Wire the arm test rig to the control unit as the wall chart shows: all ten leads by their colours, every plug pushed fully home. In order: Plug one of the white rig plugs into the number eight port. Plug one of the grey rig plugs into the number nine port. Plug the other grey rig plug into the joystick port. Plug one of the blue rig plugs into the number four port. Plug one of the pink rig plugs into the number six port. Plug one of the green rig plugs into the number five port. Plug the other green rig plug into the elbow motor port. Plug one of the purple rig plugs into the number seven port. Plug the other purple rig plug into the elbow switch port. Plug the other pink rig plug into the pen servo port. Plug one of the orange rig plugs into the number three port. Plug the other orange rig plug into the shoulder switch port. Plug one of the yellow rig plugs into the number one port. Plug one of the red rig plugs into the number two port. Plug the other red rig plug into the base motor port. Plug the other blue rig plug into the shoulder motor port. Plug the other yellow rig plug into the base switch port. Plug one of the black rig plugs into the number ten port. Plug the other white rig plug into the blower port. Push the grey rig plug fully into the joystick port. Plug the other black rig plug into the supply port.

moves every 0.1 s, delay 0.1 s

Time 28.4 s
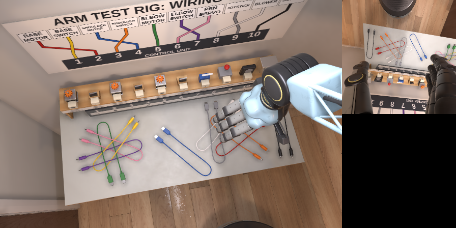C573 R558691306500600500404500473152t500408676i530590678m500590678r470590678e595546227

hold
Ri500503499r500503499
Ri500513494r500513494
Ri500520490r500520490
Ri500527483r500527483
Ri500521485r500521485
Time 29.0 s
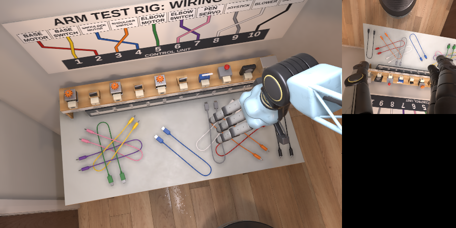C573 R558691306500600500404500473152t500408676i530606671m500590678r470606671e595546227

Ri500513490r500513490
Ri500507494r500507494
hold
hold
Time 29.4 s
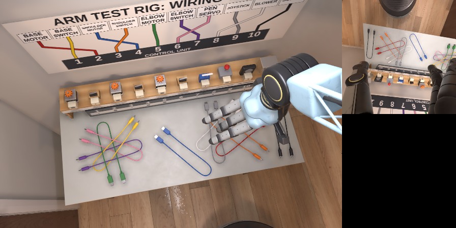C573 R558691306500600500404500473152t500407676i530624658m500590678r470624658e595546227

Ri500502498r500502498 B504500500
B516500500
B531500500
B543500500
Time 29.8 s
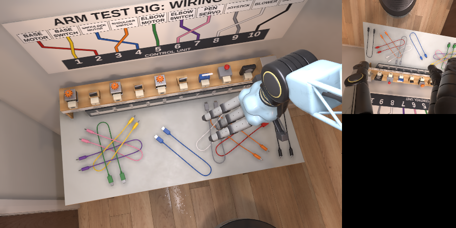C573 R557690310499600501404500473152t500407676i530622659m500590678r470622659e594546229

B552500500
B556500500
B556500500
B551500500
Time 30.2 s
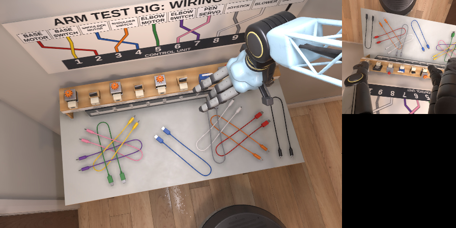C573 R550691332500600500404500473152t500407676i530622659m500590678r470622659e588546250

B542500500
B529500500
B515500500
hold
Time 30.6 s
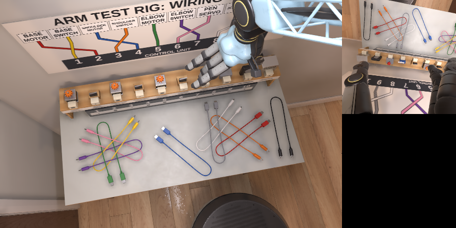C573 R546691348500600500404500473152t500407676i530622659m500590678r470622659e583546268

hold
hold
hold
hold
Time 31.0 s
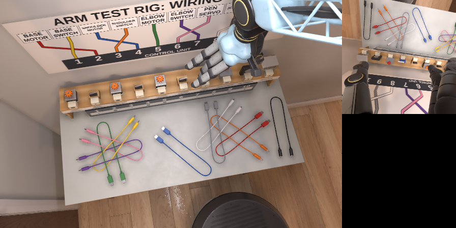C573 R546691348500600500404500473152t500407676i530622659m500590678r470622659e583546269

hold
hold
hold
R500513495501499501500t500503500i500502498m500498500r500502498
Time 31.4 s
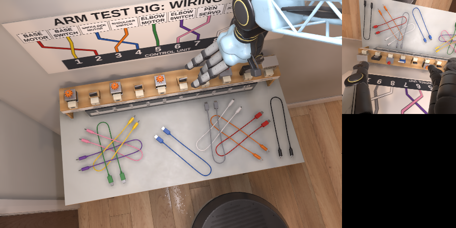C573 R546691348500600500404500473152t500407676i530622659m500590678r470622659e583546269

R499529489502498501500t500506500m500494500
R499543483503498501500t500509500m500491500
R498551480504497502500t500510500m500490500
R498555478505497503500t500510499m500490499
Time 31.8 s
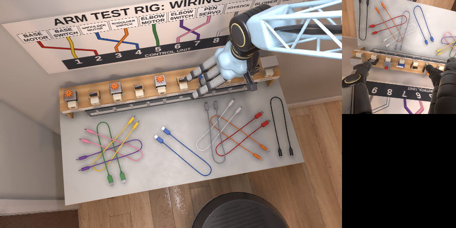C573 R546705343498600503405499470143t500415676i530622660m500582679r470622660e581548272

R498557478505497503500t500508499m500490499
R498557478504497503500t500507500m500490500
R498557478504496503500t500506500m500490500
R499557477505496503500t500507500m500490500
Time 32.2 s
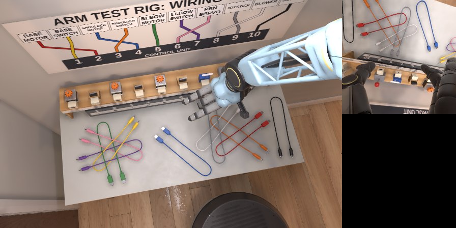C573 R544730334494599509406497466120t500425676i530621660m500569678r470621660e576556281

R499557477505497503500t500507500m500489500
R498557482504497503500t500508500m500489500
R496555491504497503500t500508499m500489500
R494543515503498502500t500509500m500489499
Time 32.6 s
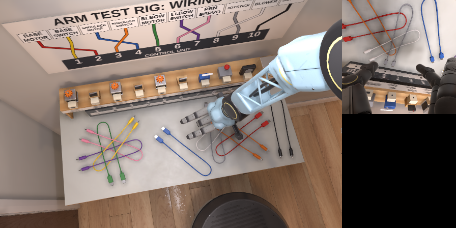C573 R543755326489598515408496461098t500433676i530621660m500555678r470621660e565572292

R492530537502499501500t500509500m500489494
R493527542t500509500m500489489
R495529534t500509500m500489485
R496529519t500509500m500490489
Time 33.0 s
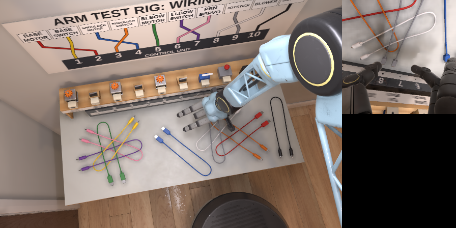C573 R540769340488598516409496460073t500443676i530621660m500540669r470621660e563588303

R498526507t500509496m500491494
R500515501t500510491m500491498
Rt500511486
R500499500t500511485
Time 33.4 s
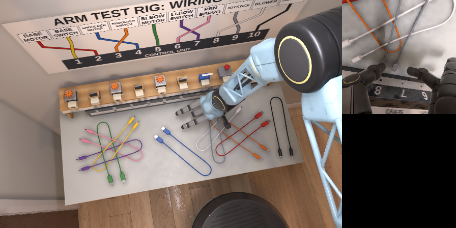C573 R539778343488598517409496460049t500456670i530621660m500528661r470621660e562598308

Rt500510490
Rt500508495
Rt500506499
Rt500495505m500498499
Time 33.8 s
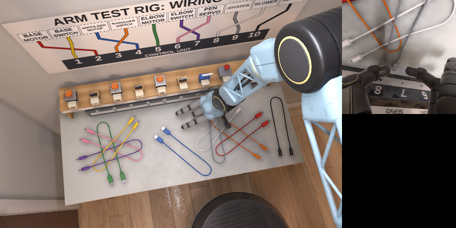C573 R539778343488598517409496460034t500468657i530621660m500526660r470621660e562598308

Rt500501501i500501499m500491496r500501499
Rt500504500i500504496m500501500r500504496
Rm500503501
hold
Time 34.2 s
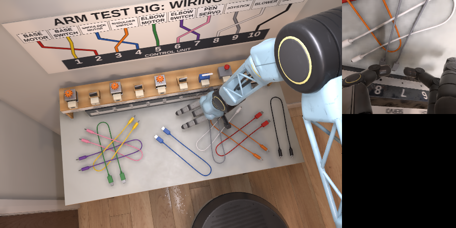C573 R539778343488598517409496460029t500470659i530621660m500522659r470621660e562598308

hold
hold
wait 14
R501507505501500500500t500503499i500504497m500497500r500504497
R502513510t500501499i500503497m500497499r500503497
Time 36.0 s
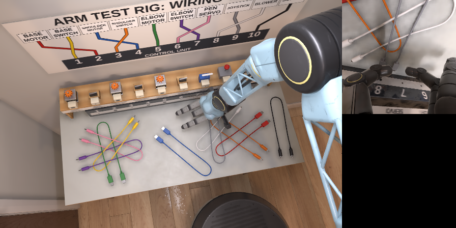C573 R539778343488598517409496460030t500472658i530621660m500525660r470621660e562598308

R501514508t500506497i500499500m500490496r500499500
R500511503500501500500t500502500i500502498m500499500r500502498
R497506499t500502499i500501500m500496499r500501500
R493503498t500500501i500502498m500503502r500502498
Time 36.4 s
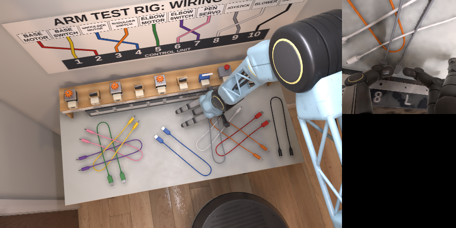C573 R540784346488598518408496460020t500476657i530624658m500520658r470624658e561604310

R491501498
R490501498t500499501i500502498r500502498
R490500499i500503497r500503497
R490500499i500503497r500503497
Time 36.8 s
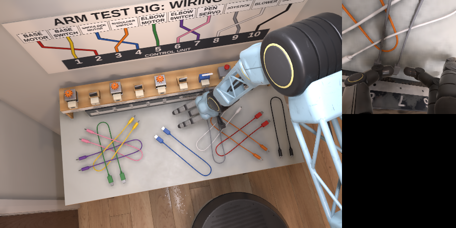C573 R536784345488598518408496460022t500476658i530621660m500521660r470621660e558605309

R492501498i500505496r500505496
R494501498i500505496r500503497
R498502498
R501503497r500505496
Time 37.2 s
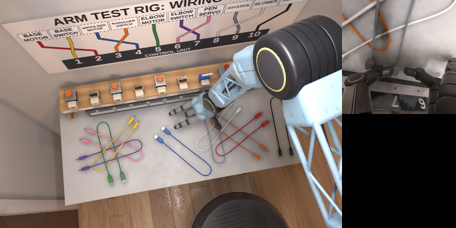C573 R532785345488598518408496460023t500475658i530623658m500522660r470621661e555605308

R503503496r500505496
R503503497t500502500m500499500
R502502498t500505500m500495500
Rt500505500
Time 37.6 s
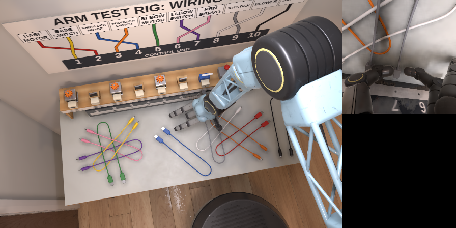C573 R533786343488598518408496460022t500476658i530625657m500521660r470624658e554606308

Rt500504500m500495500
Rt500504500m500495500
Rt500500499i500499501m500497499
Rt500504497i500496504m500492495r500496503
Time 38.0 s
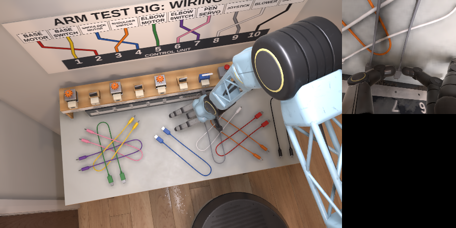C573 R533786343488598518408496460013t500480658i530625657m500516660r470625657e554606308

Rt500507495i500493506m500486492r500493506
Rt500509495i500491508m500486492r500493506
Rt500510495i500491507m500484492r500492506
R500498500t500511494i500491506m500483491r500492506
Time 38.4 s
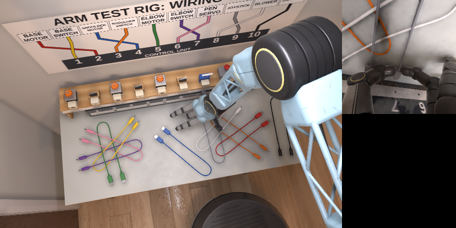C573 R533786343488598518408496460011t500481657i530618663m500515659r470618663e554606308

R500490499500499500500t500512493i500492506m500481489r500492506
R499482496500497500500t500514492i500492506m500479487r500492505
R496478488501494500500t500512493i500492505m500481489r500492505
R493480479501489500500t500509495i500496502m500486493r500493504
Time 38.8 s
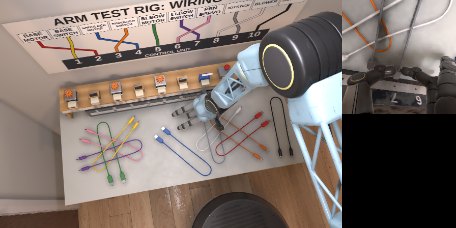C573 R533781342487598517410495458011t500481658i530609669m500515660r470607670e556602307

R489488469500483499500t500507497i500498501m500490495r500492504
R486496462499479499500i500496502r500494503e495493494
R485501459499478500500t500508496i500495503m500487493r500495502e493497495
R486503462500479501500t500509494m500485491r500496502e488500494
